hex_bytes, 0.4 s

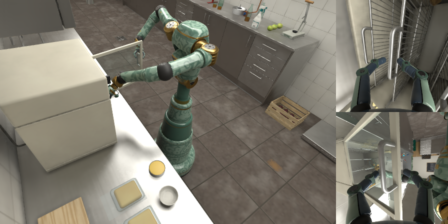R -142 674 1228, 13 34 -93, 99 0 14, 38, tips 0 -26 96, 0 22 97. L -296 698 758, -59 61 -52, -51 -79 -34, 17, tips 0 13 97, 0 -14 97. Camera 844, 6 70 71, 100 -9 0

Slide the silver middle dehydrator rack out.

87C8045457FF8008009DF80083E7FD8007DD8028037FD8A88008017FFFDA8007A2800800846801
